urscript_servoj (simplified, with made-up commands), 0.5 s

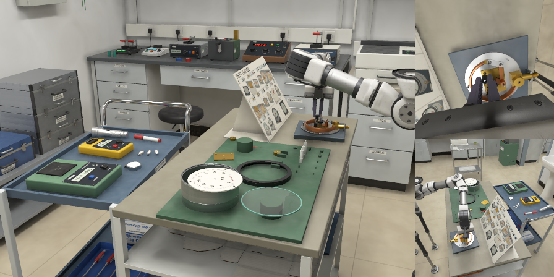R joints 6 106 98 95 74 81 -13, 562 -430 73, 0 0 -100, -100 -8 0, 12. Torso joints 616. Base. Camera 341 1399 632, 34 -87 -35, -93 -36 -2
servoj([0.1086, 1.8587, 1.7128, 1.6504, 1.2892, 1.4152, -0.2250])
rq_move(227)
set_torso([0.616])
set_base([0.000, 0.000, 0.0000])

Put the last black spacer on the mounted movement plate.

servoj([0.1109, 1.8429, 1.7292, 1.6546, 1.3069, 1.3988, -0.2294])
rq_move(255)
set_base([0.000, 0.000, 0.0001])
